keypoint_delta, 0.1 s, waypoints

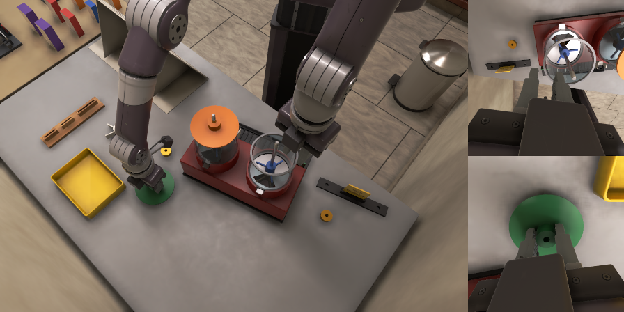R -227 840 319, 1 100 1, -85 0 52, 29. L 122 558 278, 0 100 0, -72 0 69, 24. Base. Camera 1667, 0 90 43, 100 0 0

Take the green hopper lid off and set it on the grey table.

R501502501491499505508499494 L501500499 B500500500
